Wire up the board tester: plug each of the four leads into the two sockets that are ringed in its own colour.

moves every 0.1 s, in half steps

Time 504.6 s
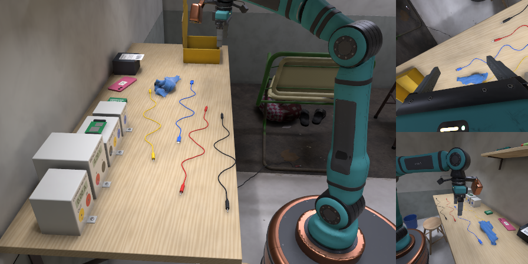C534 R528614589500600500474500403110

R502498498500500500460
R494500487500496502460
R486506471500488504460
R471514443503476506500
R455522417503462510500
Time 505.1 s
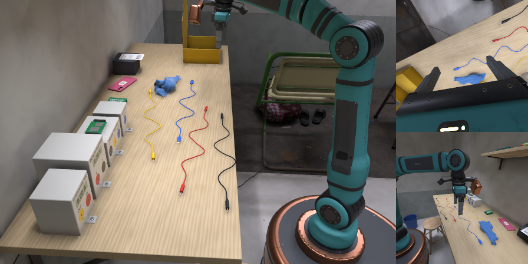C534 R526615586499600500479500402100

R442528390502452514460
R432534373500444516460
R424538362498440516465
R422542359498438516500
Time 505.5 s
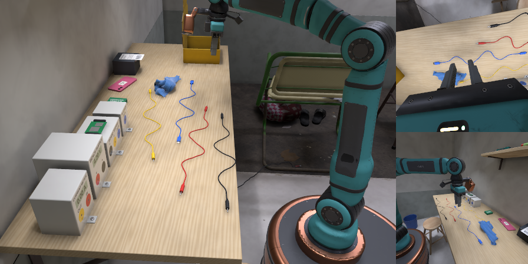C534 R516621568492600499507500400024

R422542357496438517500
R424542356494438517500
R423542354492438517500
R423542354492436517500
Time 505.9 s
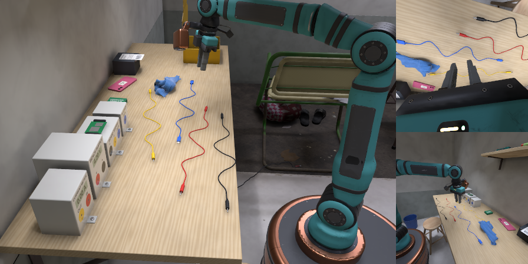C534 R504628546484599493540500408024

R424542356490436517500
R424542356490436515500
R424542358488438514500
R424542358485438512500
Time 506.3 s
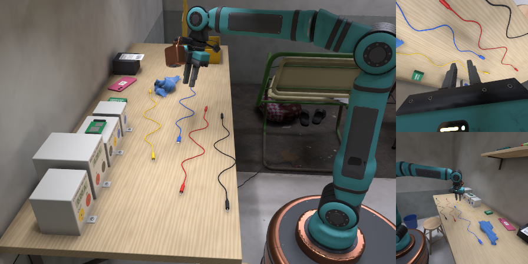C534 R493635523481597482569500427024

R424542358485438512500
R424542358483436510500
R424542358483436510500
R424542360483436508500
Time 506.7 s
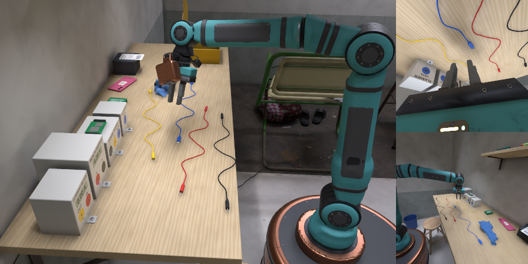C534 R481642501484594469589500455024

R424544362483438506500
R426548362482438504500
R438556375482440502500
R453566395482442502500
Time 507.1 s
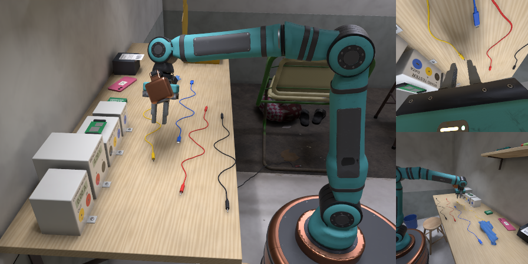C534 R470649479495590457599500487024

R472566425484450502500
R488558455488462501500
R497542478492474499500
R503526490
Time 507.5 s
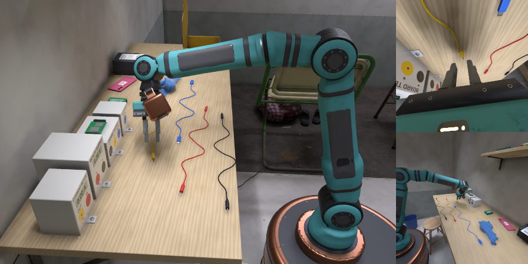C534 R466659469505587451599500511024

hold
R502504498
hold
hold
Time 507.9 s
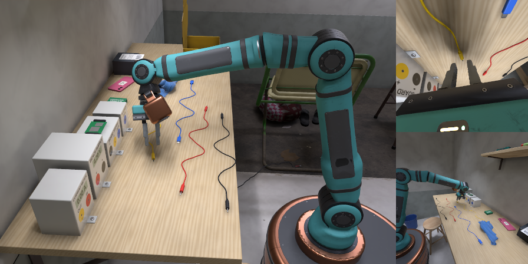C534 R466661469507587450599500514024

hold
hold
hold
R504496500
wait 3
R502500500
R503516494
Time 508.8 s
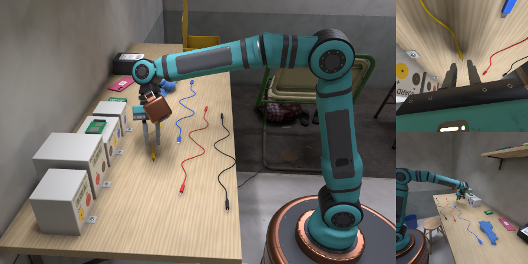C534 R466661469507587450599500514024

R502536488500498502500
R502546484
R502546486
R503534492
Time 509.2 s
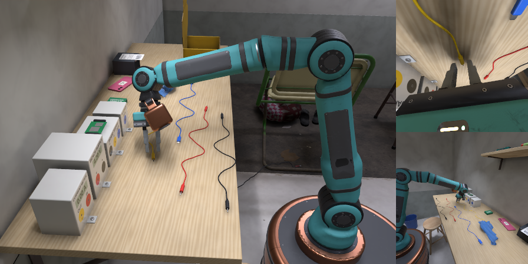C534 R466667467507587451599500515024

R503522496
hold
hold
R502500500
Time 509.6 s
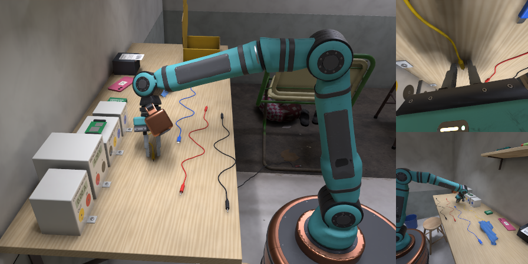C534 R467670466507587451599500515024

R502498500500500500475
hold
hold
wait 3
R502488500500508500500
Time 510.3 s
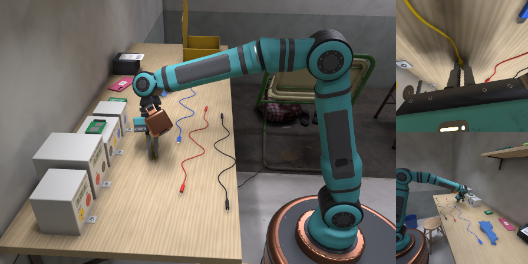C534 R467670466507587451599500515009

R502478500500518500500
R500466500500532502500
R498456500500546502500
R496450502500558502500
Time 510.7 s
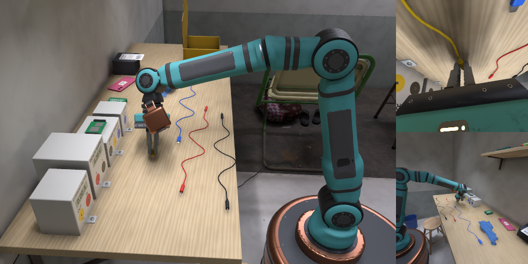C534 R466667466500587450600500501009

R496444502500568500500
R494442503498572502500
R492440503500572502500
R489442505500572502500
